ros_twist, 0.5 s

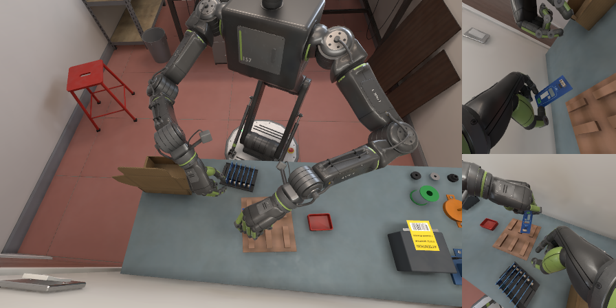R 526 82 167, -40 37 -84, 83 53 -17, 5, tips 15 32 124, 16 61 125, 6 43 74, -10 40 66, -21 39 60. L 605 227 142, 47 11 -88, -58 79 -21, 18, tips 17 -23 107, 17 -68 108, 6 -43 69, -9 -41 61, -21 -40 55. Base. Camera 691 263 813, -37 -28 -88, -48 87 -8

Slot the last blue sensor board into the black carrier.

right_twist: {linear: {x: 0.054, y: 0.032, z: 0.086}, angular: {x: -0.02, y: 0.61, z: -0.90}}
right_gripper: {position: 0.005}
right_thumb: {thumb_x: 0.000, thumb_y: 0.000, thumb_z: 0.000}
right_index: {index_x: 0.000, index_y: 0.000, index_z: 0.000}
right_middle: {middle_x: 0.000, middle_y: 0.000, middle_z: 0.000}
right_ring: {ring_x: 0.000, ring_y: 0.000, ring_z: 0.000}
right_little: {little_x: 0.000, little_y: 0.000, little_z: 0.000}
left_twist: {linear: {x: -0.108, y: -0.044, z: 0.118}, angular: {x: -0.01, y: -1.00, z: 0.38}}
left_gripper: {position: 0.003}
left_thumb: {thumb_x: 0.000, thumb_y: 0.000, thumb_z: 0.000}
left_index: {index_x: 0.000, index_y: 0.000, index_z: 0.000}
left_middle: {middle_x: 0.000, middle_y: 0.000, middle_z: 0.000}
left_ring: {ring_x: 0.000, ring_y: 0.000, ring_z: 0.000}
left_little: {little_x: 0.000, little_y: 0.000, little_z: 0.000}
cmd_vel: {linear: {x: 0.000, y: 0.000}, angular: {z: 0.000}}
